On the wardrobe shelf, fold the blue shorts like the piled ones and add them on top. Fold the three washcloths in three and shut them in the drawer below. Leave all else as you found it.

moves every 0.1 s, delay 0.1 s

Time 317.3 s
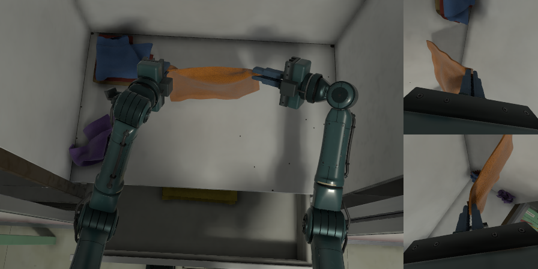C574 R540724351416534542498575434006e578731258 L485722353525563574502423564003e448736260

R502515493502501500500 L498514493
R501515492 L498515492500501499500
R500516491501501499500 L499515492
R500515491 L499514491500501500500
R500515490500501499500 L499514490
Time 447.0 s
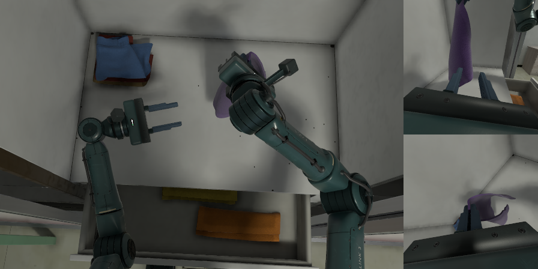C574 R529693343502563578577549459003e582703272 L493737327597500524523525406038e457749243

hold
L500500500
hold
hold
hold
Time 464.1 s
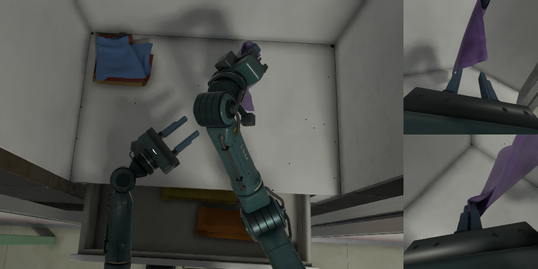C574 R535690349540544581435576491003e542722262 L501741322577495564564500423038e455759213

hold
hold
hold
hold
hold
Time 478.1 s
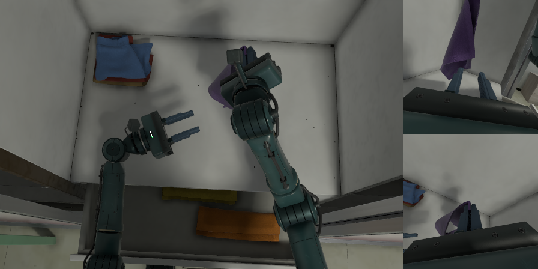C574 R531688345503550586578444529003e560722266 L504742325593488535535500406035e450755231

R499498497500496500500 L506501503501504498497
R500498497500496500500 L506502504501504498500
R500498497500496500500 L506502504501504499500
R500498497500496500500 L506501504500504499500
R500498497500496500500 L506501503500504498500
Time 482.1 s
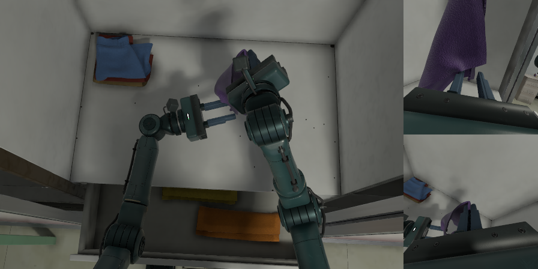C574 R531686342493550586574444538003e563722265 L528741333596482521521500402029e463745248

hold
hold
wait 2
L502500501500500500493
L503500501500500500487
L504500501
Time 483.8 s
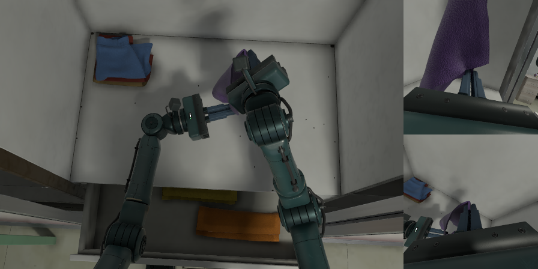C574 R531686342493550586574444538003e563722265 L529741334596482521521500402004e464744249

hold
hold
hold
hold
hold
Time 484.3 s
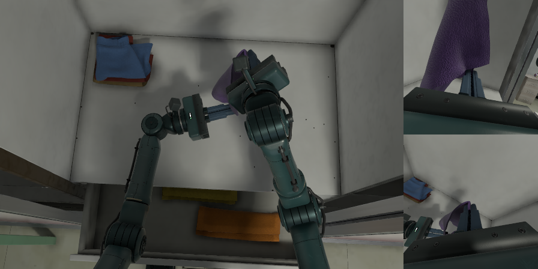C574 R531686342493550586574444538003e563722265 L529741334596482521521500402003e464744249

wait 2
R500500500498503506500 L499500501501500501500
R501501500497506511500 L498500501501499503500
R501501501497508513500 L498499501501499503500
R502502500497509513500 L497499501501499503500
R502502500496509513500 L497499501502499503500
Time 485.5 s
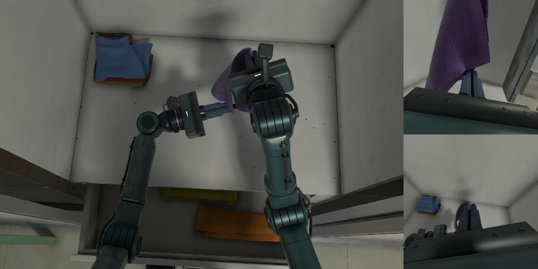C574 R533687343493556583595480522003e554722265 L527740335597489523524505403003e461745248

R504502501497509513500 L495499502502499505500
R505503501497509514500e498499500 L494498503503498506500
R505503501497509515500e503498501 L493498503504497507500
R506503502496510514500e503498501 L492499503503498508500
R506502502496510514500e503498502 L492499503503498508500
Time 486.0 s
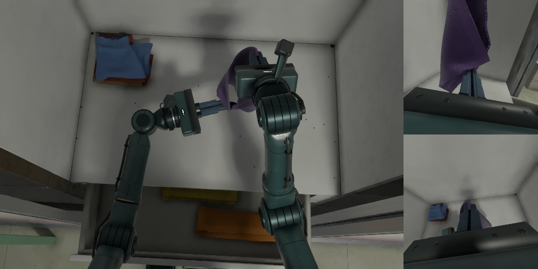C574 R535688344491559581600506507003e552722264 L524739336597497526526512404003e458745248

R505502502497509514500e504499502 L490498504504497507500
R507503502497509514500e502500501 L491498504504497507500
R507504502497510514500e498500499 L491497504503498508500
R506505502496510515500e500500500 L490497505503498508500
R507505502496509515500e505501500 L489497505504498508500
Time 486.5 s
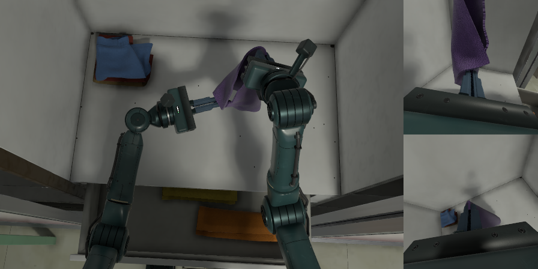C574 R538690345489561578594531489003e553722265 L519738338595510530527521406003e453745249

R508505503497509514500e503501500 L489497505504497509500
R508505503497509513500 L489495505505496511500
R508507502497509513500 L487495505506496513500
R509508502497509514500e501504498 L487494506506496513500
R509509503497510514500e507504499 L486494507506496513500
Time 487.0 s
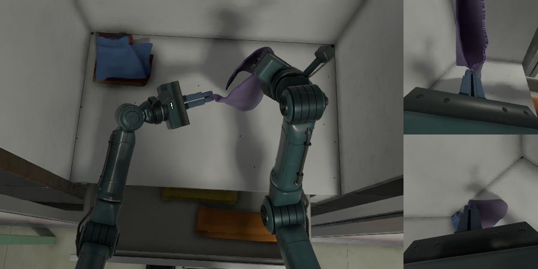C574 R542693346485563576580553472003e553722264 L513736341590524537528534410003e447744250

R509510503496509514500e505504498 L487493507506496513500
R509511503496509514500 L486492507505496513500
R507511503497509514500 L487491507505496513500
R506511503497509513500e501505497 L488491507506497513500
R506511503497509513500e506506498 L489491508506496513500
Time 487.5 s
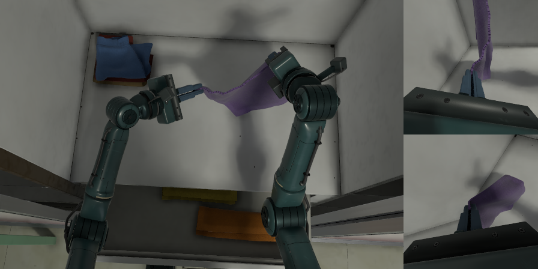C574 R547698348481564575558569456003e554724263 L506732344579540546525548416003e441741253

R506512503497509513500e503506497 L490490508506496513500
R504512503497508512500 L491490507506496514500
R502512503497507511500 L490489507506496514500
R503514503497508511500e501507495 L491489508506495514500
R503515502497508512500e506509494 L492488508506495514500
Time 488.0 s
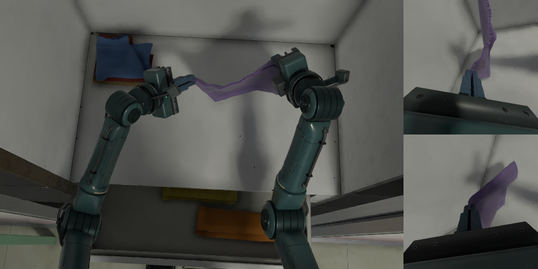C574 R550704350477563574534576445003e554727261 L501727348564553556517562423003e438736258

R504515502497508512500e503508494 L493486508507496515500
R503516503497508512500 L492486508506496515500
R501516503497508511500 L493486508506496514500
R501517503497507511500e499508493 L494485508506496514500
R501516502498507511500e505510493 L495485507506496513500
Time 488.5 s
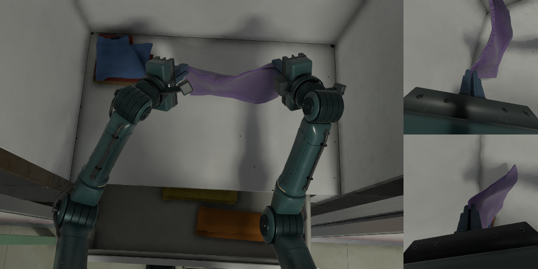C574 R551712351474562574509578438003e554731258 L497720352544560567505573432003e437729264

R501510501499505507500e505507495 L497490505504497509500
hold
R500500500 L499500500
hold
hold
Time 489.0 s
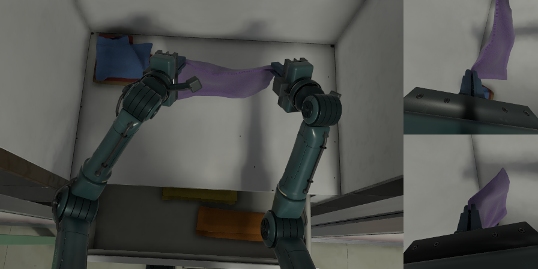C574 R551717352472561574497577436003e555734256 L496716354533561572498577436003e438725267

hold
R501499500
hold
hold
hold
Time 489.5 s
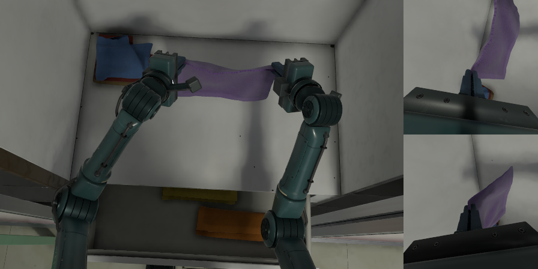C574 R551717352472561574497577436003e555734256 L496716354533561572498577436003e438725267

hold
hold
hold
hold
hold
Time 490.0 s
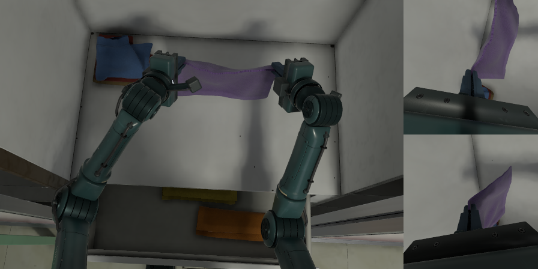C574 R551717352472561574497577436003e555734256 L496716354533561572498577436003e438725267

L501500500e513508497
Le525514494
Le530515493
L500499500e529512493
Le523508494
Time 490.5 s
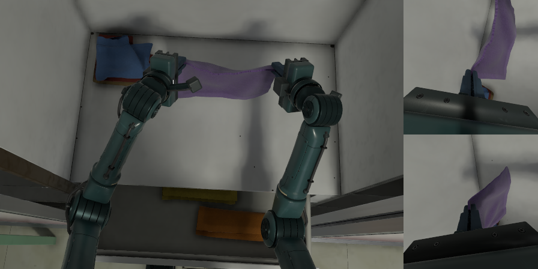C574 R552717352472561574497577436003e555734256 L496716354533561572498577436003e446730265

hold
hold
hold
hold
hold
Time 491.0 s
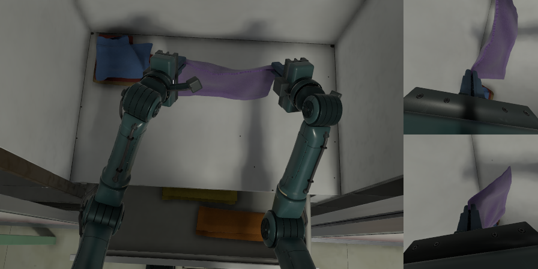C574 R551717352472561574497577436003e555734256 L496716354533561572498577436003e452732263

hold
L500500500500501500500
hold
hold
hold
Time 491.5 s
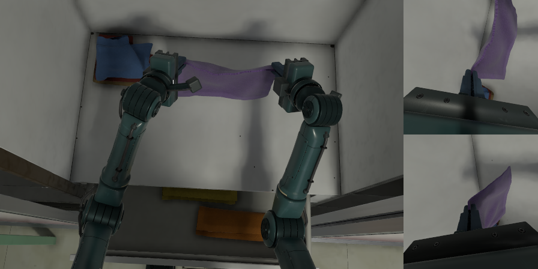C574 R551717352472561574497577436003e555734256 L496716354533561572498577436003e452732263

hold
hold
hold
hold
hold
R500499501e504500501
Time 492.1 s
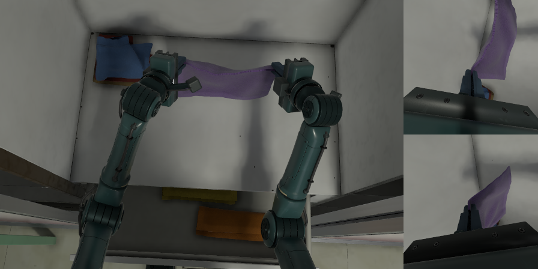C574 R551717352472561574497577436003e555734256 L496716354533561572498577436003e452732263

Re512501501
Re518502500
R499502500e516503499 L498501500
R495505500 L493505500
R492508499 L489508500
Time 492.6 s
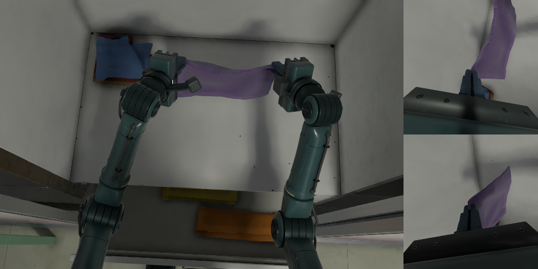C574 R551717352472561574497577436003e561735256 L495716354533561572498577436003e452732263

R491509499 L487509500
R491510499 L489510500
R492510499 L490511499
R492511499 L491511498
R492512498 L491511498
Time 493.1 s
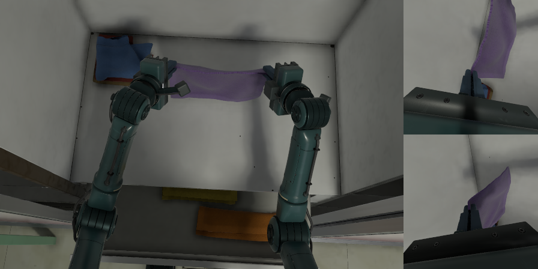C574 R547722352472561574497577436003e559737254 L489722354533561572498577436003e448735261

R492513497 L492513497
R493513495 L492513496
R493513494 L493514494e498510489
R495514492 L495514493
R497515491 L498515491
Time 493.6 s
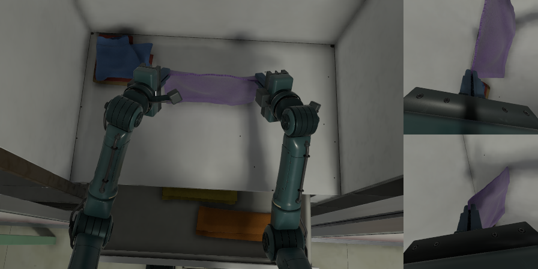C574 R543729350472561574497577436003e557741249 L485729352533561572498577436003e445739256

R498516490 L499516490
R499516489 L500516488
R500516487 L500516486
R500517484 L500517485
R499517482 L499518483
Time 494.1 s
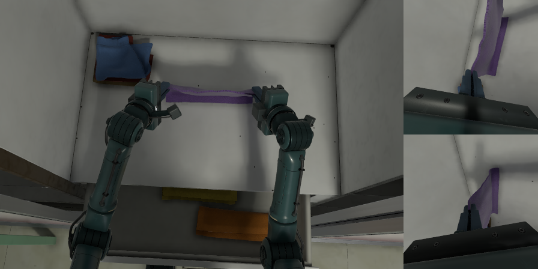C574 R542737344472561574497577436003e556746242 L485737345533561572498577436003e443745249

R499518482 L499518482
R499518481 L499517481
R499517481e505512478 L500517481
R499516481e513511478 L500517480
R500516481e516510478 L500517480
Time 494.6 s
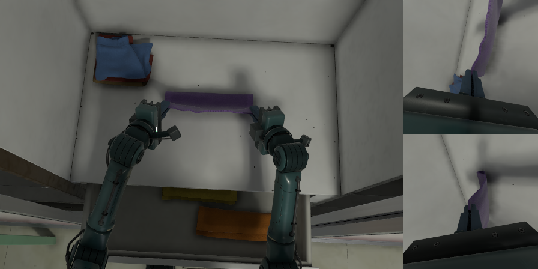C574 R541746334472561574497577436003e556753230 L484746336533561572498577436003e440751238

R500516480499500500500e509509478 L499516481
R499516480e506508477 L499516481
R499516480e508507477 L500516480499500500500e499508477
R499516480e507506476 L500516479e499507476
R499516479 L500516479e497506476
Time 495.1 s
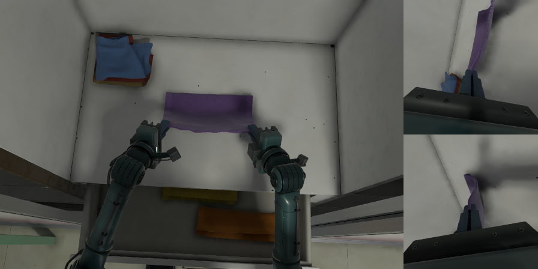C574 R541755323472562574497576435003e562758218 L484755325533561572498576435003e438756226

R499515478499500500500 L499516479e495505476
R499515478 L499515479e496504476
R499515479 L499515479499501500500e496503476
R499514480 L500514479e496502477
R499514480 L499514480
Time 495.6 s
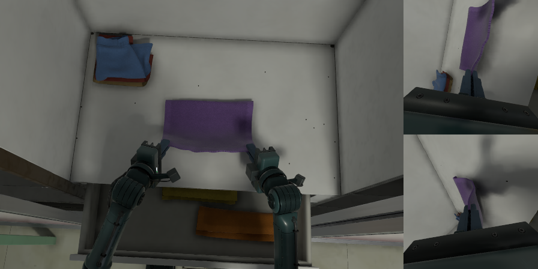C574 R540763312472562573497576435003e562760205 L484763314533562571498576435003e437758213

R499513480499500500500 L499513480
R499513480 L500513480499500500500
R499513480 L500513480
R499513480 L499513480
R499512480499500500500 L499512480
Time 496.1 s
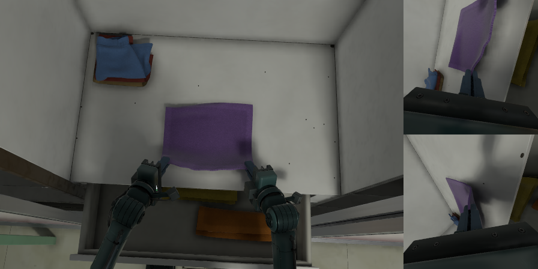C574 R540770302472563573497575434003e563760192 L483770304533563570498575434003e434758201

R500511481 L499512481499500500500
R500511482499500500500 L500511483
R499510484 L500509485e501498482
R499509486 L500508486
R499508487 L499508487
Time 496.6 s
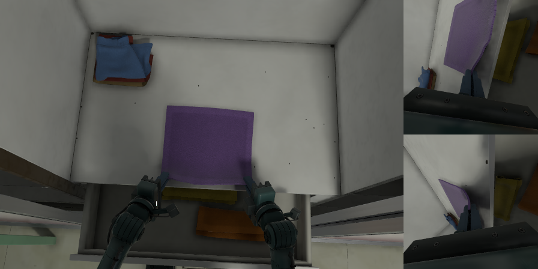C574 R540776293472563572497574433003e563758180 L483776295533563570498575433003e433757191

R499507488 L499507488
R500505490 L500505491
R500502495 L500503495
R500501499
L500500500
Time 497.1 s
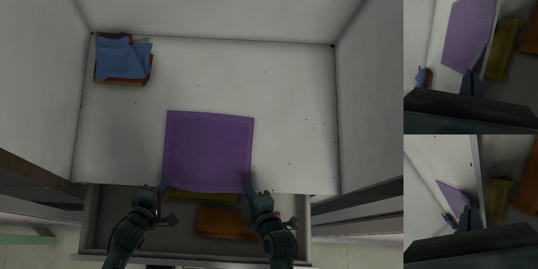C574 R539778288472564572497574433003e563756174 L483778290533563570498575433003e432756185

hold
hold
R500500497499500500500 L500500497499500500500
R500501495 L500501494
R500501493499500500500 L500502491499500500500
R500501493499500500500 L500502491499500500500
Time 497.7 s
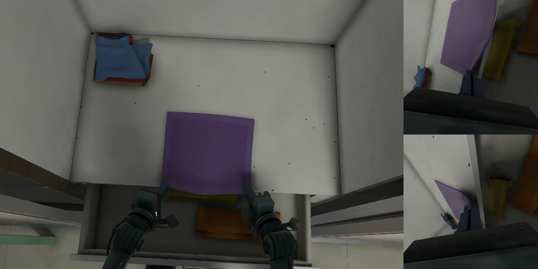C574 R539779287472564571497574433003e563756173 L483779288533564569498574433003e432755184

R500502493498500501500 L500501491
R499502494 L499501492499500500500
R500501494499500500500 L499501492498500500500
R500501494499500500500 L500501492
R500501496 L500501495
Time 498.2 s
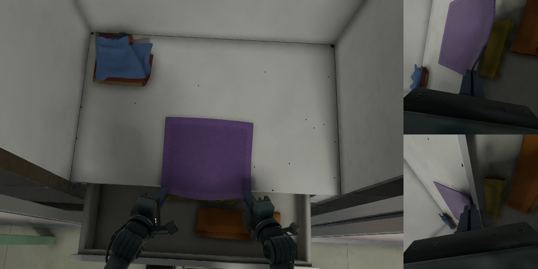C574 R539779283472566570497572431003e563755171 L483779284533566568498572431003e431754180

hold
hold
hold
R500497503497500500500 L500497504497501501500
R500494506494501500500 L500493507495501501500
R500493509493501500500e497507521 L500491510494501500500
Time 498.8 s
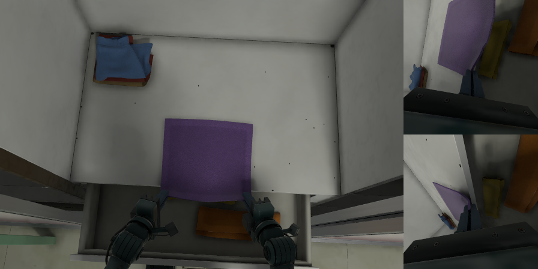C574 R539779283471567569497571430003e563755171 L483779283533567567498571430003e431754180

R500494509494501500500e499506521 L499492510493500500500
R500494509494501501500e502506523 L499493510493501501500
R500494509493501501500e505506525 L500493511493501501500
R501494510492500500500e510506529 L500493512492500500500
R501494511491500500500e507505532 L500493512490500500500
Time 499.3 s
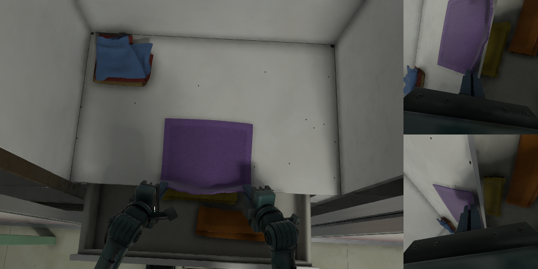C574 R539776288472574561495562422003e563758183 L482775289534574558496562422003e432757193

R501494511490500501500 L500493512490500501500
R501494512490500501500 L501493513490500501500
R501495512490500501500 L501495514489500501500
R500497513490500500500 L501497514489500501500
R500499513490501500500 L500499514489500500500
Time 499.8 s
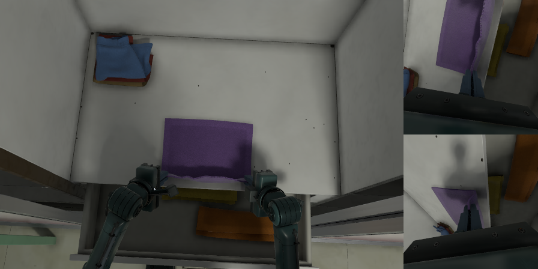C574 R540773294471583547495548412003e564760200 L483771295533584543496547412003e436758210

R501501513489501501500 L500501514489500500500
R501503513488500501500 L500503515488500501500
R500504512488500501500 L501504515488500501500e513494530
R500504511488500501500 L501505514488500501500
R501504510489500501500 L501506512489500501500
